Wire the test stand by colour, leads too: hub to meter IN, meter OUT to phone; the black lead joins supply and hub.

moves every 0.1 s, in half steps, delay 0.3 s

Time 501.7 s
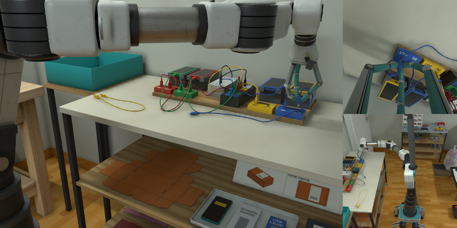C521 R606582493515595526421496561003t500490698i506505698m500505697e535512403

R496498497500500500500
hold
hold
hold
hold
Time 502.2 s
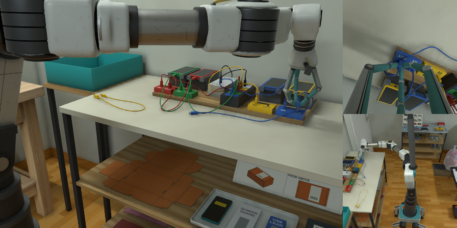C521 R606584492516595526422496562003t500490698i506505698m500505697e535514400

hold
R497498495498502501500
R497498490
R497498486
R498498483
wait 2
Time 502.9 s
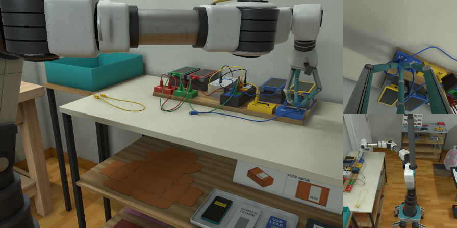C521 R606585491515596525422496563003t500490698i506505698m500505697e535514401

R495494507
R495492516
R495492516
hold
hold
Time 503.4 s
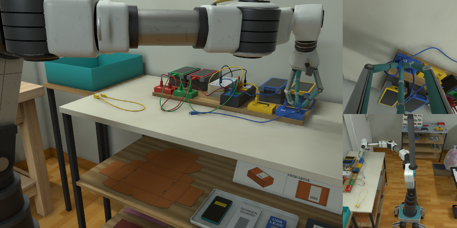C521 R606585490515596525422496563003t500490698i506505698m500505697e536514399

hold
hold
hold
hold
R496498497501500497500
R495498496503498496500
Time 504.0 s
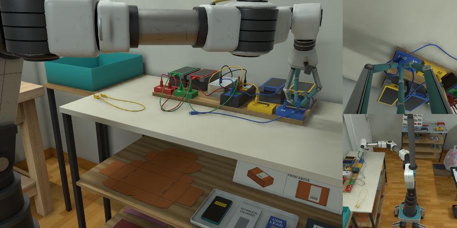C521 R606584492515596525422496563003t500490698i506505698m500505697e535514401

R495502496
R496504497
R496504500
R496504500
hold
hold
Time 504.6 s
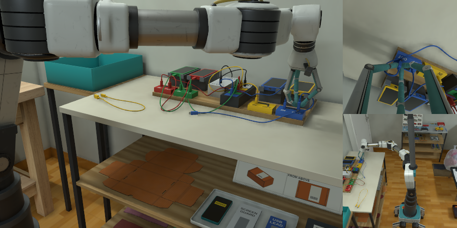C521 R606585492516595526421496562003t500490698i506505698m500506697e536514399

R497502499
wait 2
R496504497
R496506497500502500500
R496508497
R496510497500502500500
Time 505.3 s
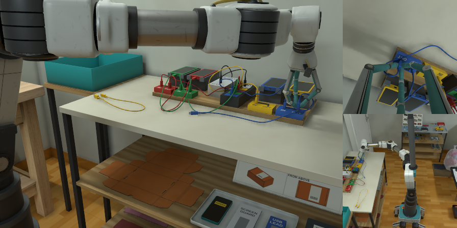C521 R606585492516595526422496562003t500490698i506505698m500506697e536514400

hold
hold
hold
R499510498500502500500
R499512498
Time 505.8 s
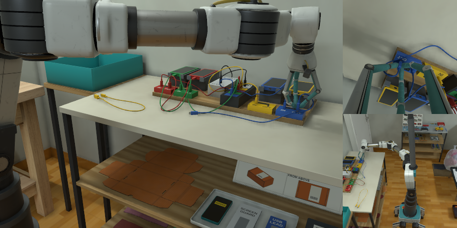C521 R605586492517595527422496563003t500490698i506505698m499506697e536515399

R498514496498504501500
R498514496e497500508
hold
R498514496
Rm528478481
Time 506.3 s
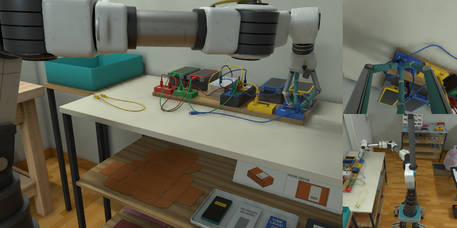C521 R606586492517595527423496564003t500490698i506505698m499506697e536515399

hold
hold
R498508496
R498510496
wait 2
R496504497
R496500497
R496498497
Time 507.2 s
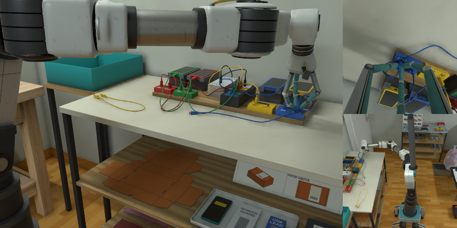C521 R606587492517595526423496564003t500490698i506505698m499506697e536514400

Rt500521492i475484487m522483487
R496498497t500507498i491494497m508494497
R496496497t500499500i500501500m499500500
Rt500499500i501501500m499501500
R496494497t500501499i499499499m501499499
R496486497t500501499i499499499m501499499
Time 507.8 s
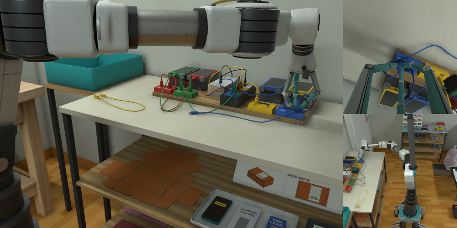C521 R606587492517595526423496564006t500489698i507506699m499507698e536514399

R496476497t500497500i502500500m498500500
R496460497t500489501i508503500m486504501
R495446496t500494501i504501500m488502501
R492430493t500492501i508503500m486503501
R490420489t500492501i508504501m490503501
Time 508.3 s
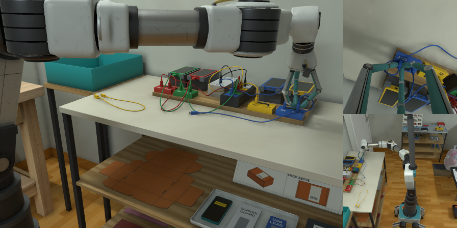C521 R606584491517595526423496564015t500484698i511508699m494509698e536513399

R488422486t500494501
R489430488t500498500i504502500
R492454493i502501500
R494476497
hold
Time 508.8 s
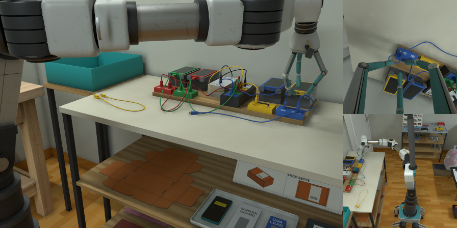C521 R604570489517595526424496564039t500473700i521513700m478513700e536509397

hold
hold
R461494511501508502500t500504500i496497500m504497500e500494496
R424494526501518506500
R384490538500526509500t500504500i495497500m505497500
R363490545499532512500t500504500m503498500
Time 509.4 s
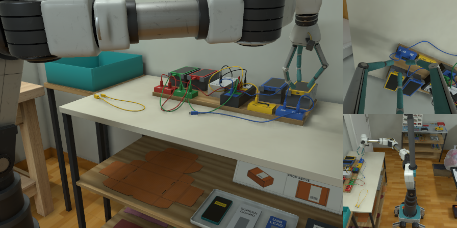C521 R604566489517595526424496565040t500474699i522513700m477513700e536507396

R351490551499534512500t500507498i491495497m509495497e499496519
R347490553498536514500t500501500i499500500m501500500e496492531
R347490553498536514500t500505499i492496498m507496498e493490535
R346492551498538514500t500498501i504502501m497502501
R347494553498538513500
